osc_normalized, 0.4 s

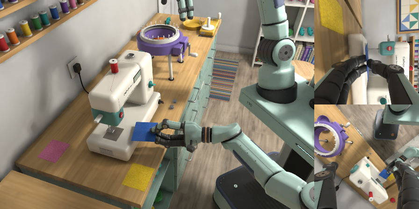R 458 -400 462, 0 0 -100, 0 100 0, 152, tips 0 -92 177, 15 90 178, -15 90 178. L 662 -164 91, 81 -58 -10, 8 -6 99, 0, tips 0 11 176, 15 -7 177, -15 -7 177. Camera 909 454 807, -29 -70 -65, -91 42 -4

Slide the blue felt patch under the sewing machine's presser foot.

[0.000, 0.000, 0.000, 0.000, 0.000, 0.000, -1.00, 0.000, 0.000, 0.000, 0.000, 0.000, 0.000, 0.000, 0.000, 0.000, 0.244, -0.069, -0.042, 0.014, 0.022, -0.018, 0.99, 0.000, 0.000, 0.000, 0.000, 0.000, 0.000, 0.000, 0.000, 0.000]
